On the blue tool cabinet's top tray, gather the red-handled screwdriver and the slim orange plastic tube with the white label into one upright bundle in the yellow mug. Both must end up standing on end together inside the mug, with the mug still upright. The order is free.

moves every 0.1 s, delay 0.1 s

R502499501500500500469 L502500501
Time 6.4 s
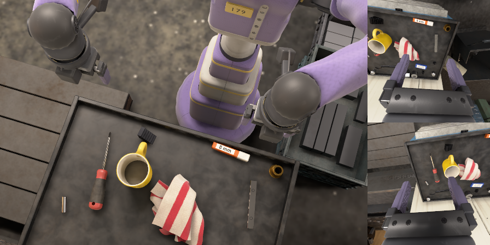C575 R455666316500600500596500471068e458638369 L539667291500600500596500472068e585631322

R506502500500502499500
R511507498500505498500
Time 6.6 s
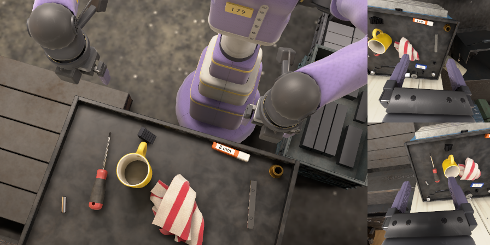C575 R456666316500600500596500471068e458638369 L539667291500600500596500472068e585631322

R516512496500508496500
R521516493499511495500
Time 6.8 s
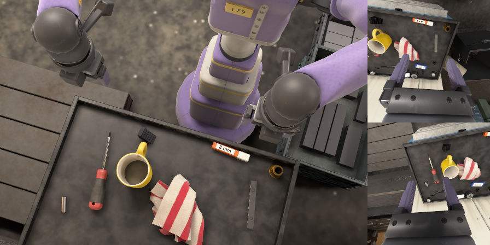C575 R458668315502600500594498466042e458638369 L539667291500600500596500472068e585631322

R525519492500514494500
R528522491500515493500
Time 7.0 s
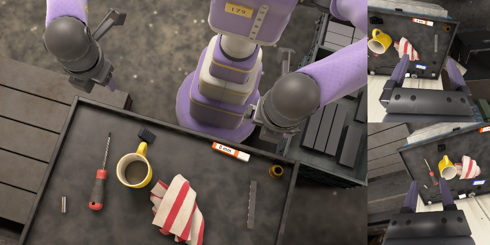C575 R463672313506600499590494458037e458639368 L539667291500600500596500472068e585631322

R530523490500516492500
R530524490501516492500
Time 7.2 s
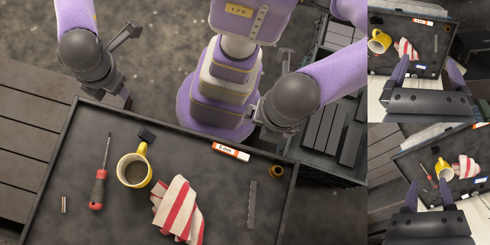C575 R469678310511599499584490448037e457641367 L539667291500600500596500472068e585631322

R529524490502516492500
R529525490502516491500e504505487
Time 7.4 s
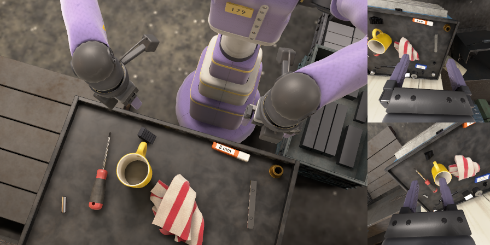C575 R475683308517599499577486437037e457642365 L539667291500600500596500472068e585631322

R529525490502516491500
R529524490503516492500
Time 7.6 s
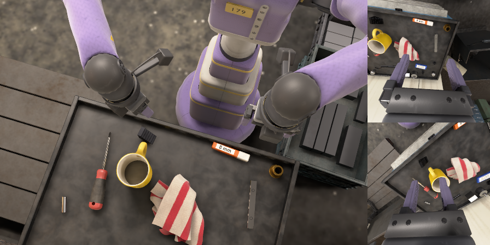C575 R481689305523597498567482428037e458644362 L539667291500600500596500472068e585631322

R528525491503516492500
R527526491503516492500
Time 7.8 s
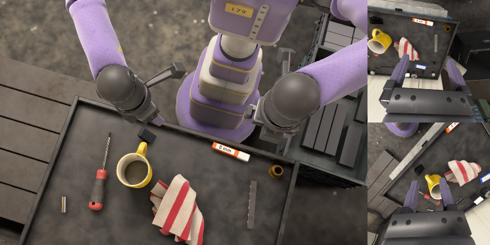C575 R487694303528596498557481420037e459645360 L539667291500600500596500472068e585631322

R527526491504516491500
R527526491505515491500
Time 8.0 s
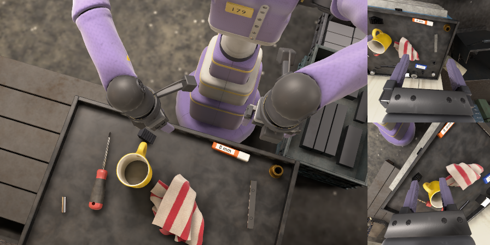C575 R493700301534594497546480413037e460647357 L539667291500600500596500472068e585631322

R526527491505515492500
R525527491505515492500
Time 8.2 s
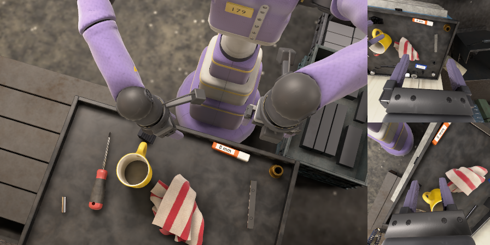C575 R498706298540592497535482408037e461650353 L539667291500600500596500472068e585630322

R524528491505515491500
R523529492506515491500e510519484
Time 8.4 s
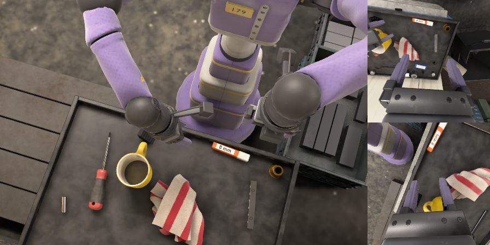C575 R504713296545589496523484404037e463653350 L539667291500600500596500472068e585630322

R520529493506515492500e510520485
R518530494507514492500e510524486
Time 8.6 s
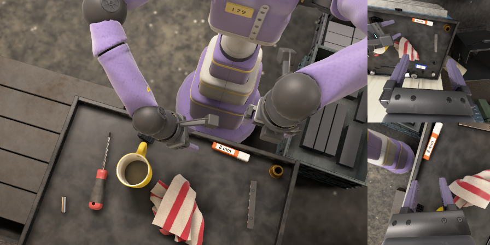C575 R508719294550587495511488401037e464657347 L539667291500600500596500472068e585630322

R515529496506513492500e508526488
R511526497505511493500e507522492
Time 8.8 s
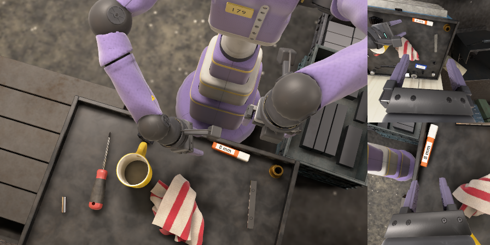C575 R513727292556583494498495400037e467665343 L539667290500600500596500472068e585631322

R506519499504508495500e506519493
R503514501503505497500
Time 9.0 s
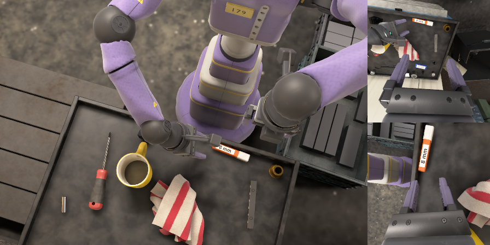C575 R514731292558581494493498400037e467666342 L539667291500600500596500472068e585631322

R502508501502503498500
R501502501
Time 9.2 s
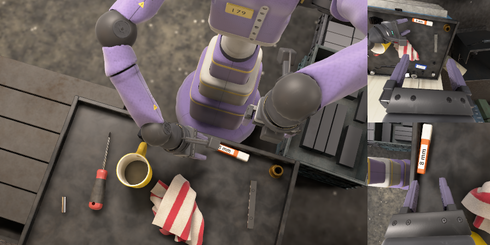C575 R515734292560580494489500401037e468669342 L539667291500600500596500472068e585631322

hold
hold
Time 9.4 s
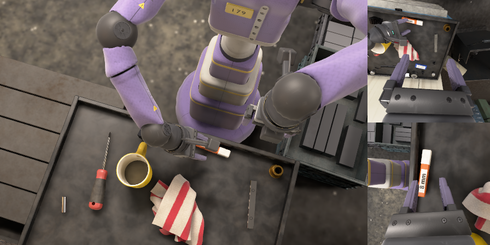C575 R515734291560580494489501401037e468670342 L539667291500600500596500472068e585631322

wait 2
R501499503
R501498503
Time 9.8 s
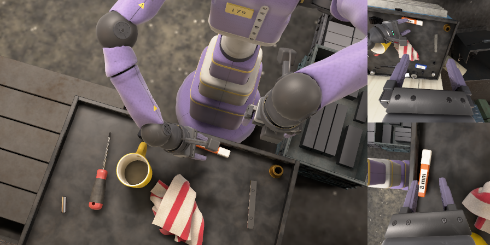C575 R515734291560580494489501401037e468670342 L539667291500600500596500472068e585631322

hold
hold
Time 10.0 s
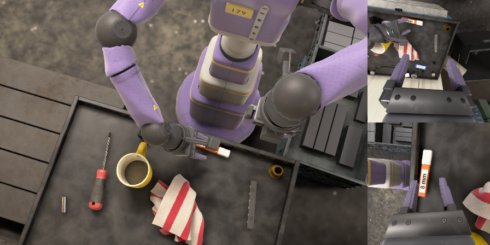C575 R515734292560580494489501401037e468670342 L539667291500600500596500472068e585631322

R500499502
R496499503500501503500
R491499504500501505500
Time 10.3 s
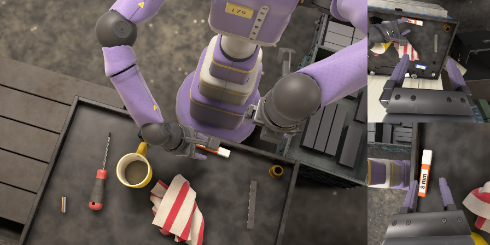C575 R515734292560580494489501401037e468670342 L539667291500600500596500472068e585631322

R487498504500501507500
R485499504501502508500
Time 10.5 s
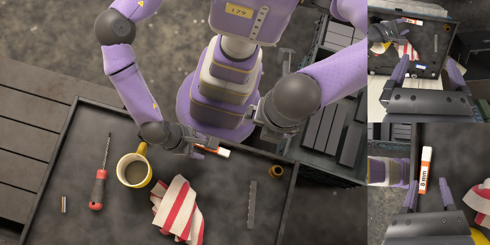C575 R513734292557582493488500401037e467668342 L539667291500600500596500472068e585631322

R484500504501502509500
R483502504501502510500e500497500
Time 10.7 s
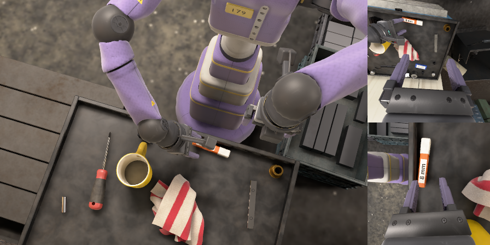C575 R509734293552585493487500401037e467666343 L539667291500600500596500472068e585631322

R486506504501502510500e500503499
R490511503501502508500e501508497
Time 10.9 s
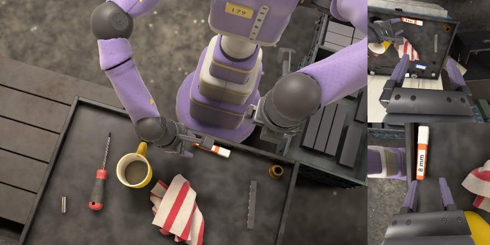C575 R505734293545589493485500401037e466665343 L539667291500600500596500472068e585631322

R495514502501501506500
R499515502
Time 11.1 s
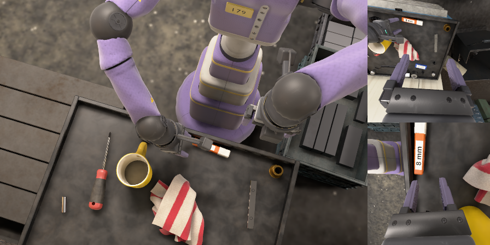C575 R503737294540592493484499401037e466666343 L539667291500600500596500472068e585631322

R501512502
R501507502500500501500
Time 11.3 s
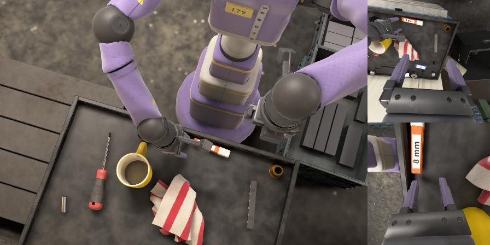C575 R502741294537593493483500401037e467668342 L539667290500600500596500472068e585631322

R501503502
hold
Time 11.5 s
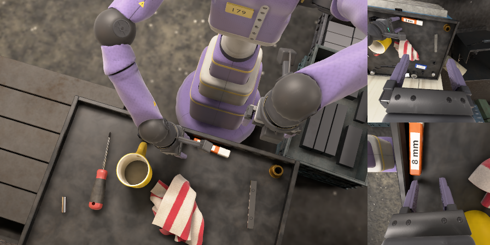C575 R502742294537593494484500401037e468669342 L539667290500600500596500472068e585631322

hold
R504499500
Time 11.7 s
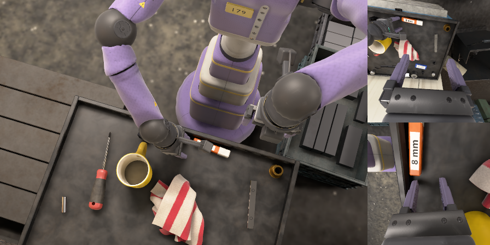C575 R502743294537593494484500401037e468669342 L539667291500600500596500472068e585631322

R507498498
R509498495
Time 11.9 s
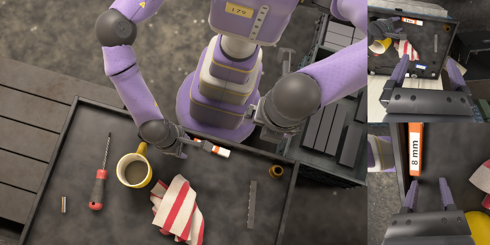C575 R503743293537593494484500401037e468669342 L539667291500600500596500472068e585631322

R510499493500498500500
R511499492500497500500
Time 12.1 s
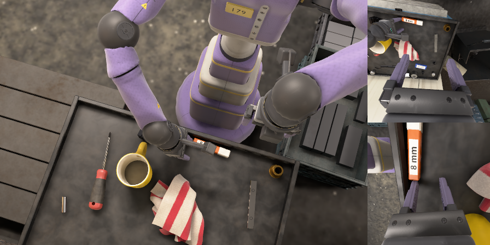C575 R505742292537593494484500401037e470669340 L539667291500600500596500472068e585631322

R510499491500496500500
R510499490499496500500
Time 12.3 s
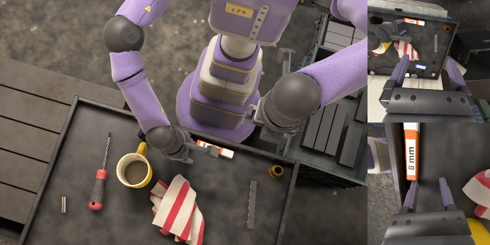C575 R507742290537593495486500401037e472670339 L539667291500600500596500472068e585631322

R510499491499496500500
R508499492500496500500
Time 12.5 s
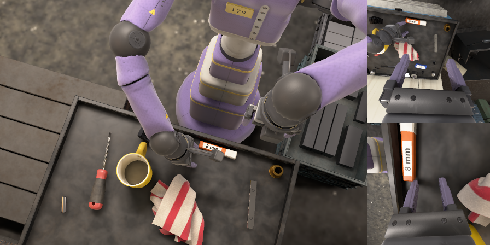C575 R509742287537593496489500401037e475672337 L539667290500600500596500472068e585631322

R508499492500497499500
R507499494499498500500
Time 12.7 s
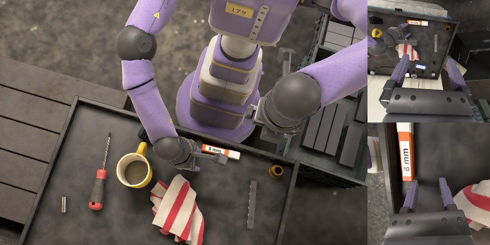C575 R511742285537593497492500400037e478674335 L539667291500600500596500472068e585631322

R504498497499498500500
R501493500
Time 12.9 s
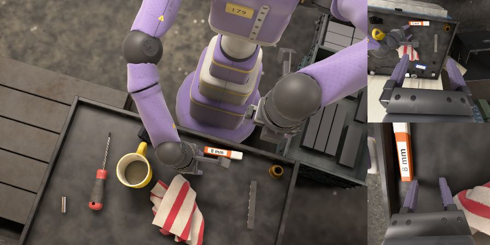C575 R512742283537593498494500400037e481675334 L539667290500600500596500472068e585631322

R500489503500499499500
R500488505500498496500
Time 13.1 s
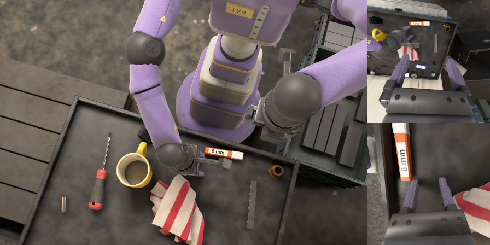C575 R513741282538593498495500400037e481675334 L539667290500600500596500472068e585631322

R502489507500497493500
R505490509500496490500
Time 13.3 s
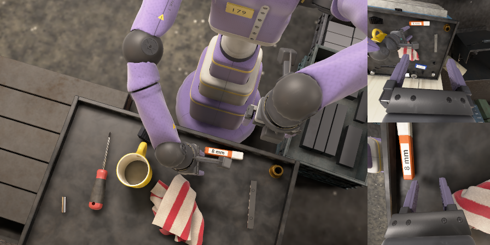C575 R513739283540592499497500400037e480674335 L539667291500600500596500472068e586631322

R507491511500495489500
R508493511500495489500
